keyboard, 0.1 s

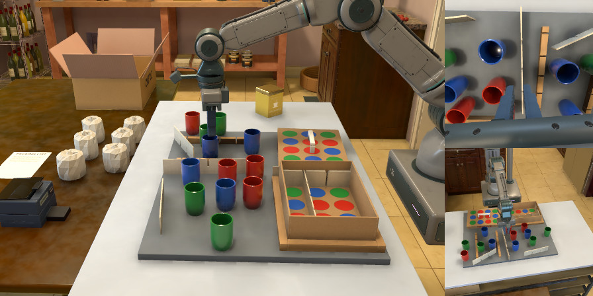R -31 481 1114, 0 100 -1, -7 1 100, 14. Base. Camera 632, 0 43 90, 100 0 0

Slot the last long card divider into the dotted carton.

> a2 w1
